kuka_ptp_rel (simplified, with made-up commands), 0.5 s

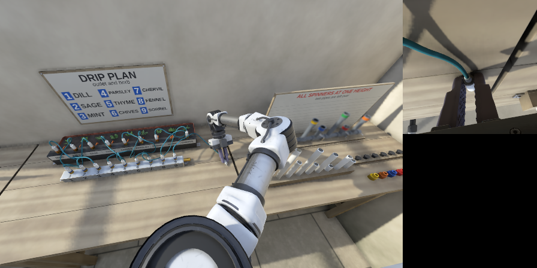R joints 50 95 -122 78 -70 100 -171, 655 -197 16, -64 -14 -76, 21 -98 0, 12. Torso joints 666. Base. Head -9 46. Camera 249 -12 658, 68 -11 -72, -15 -99 0

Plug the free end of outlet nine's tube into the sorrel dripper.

PTP_REL {A1 8.31, A2 9.85, A3 11.31, A4 15.86, A5 2.33, A6 -8.43, A7 9.17}
GRIP(0.0)
